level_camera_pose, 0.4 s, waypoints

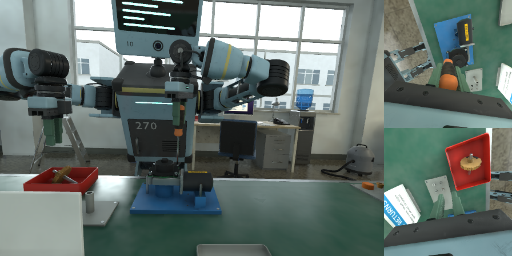R -388 131 542, 0 100 -1, -3 1 100, 19. L -39 72 628, 0 100 1, -39 1 -92, 29. Base. Camera 318, 1 15 99, 100 -4 0
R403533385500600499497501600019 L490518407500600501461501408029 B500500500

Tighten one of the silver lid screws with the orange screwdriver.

R403533386 L490518406500600501422501438000
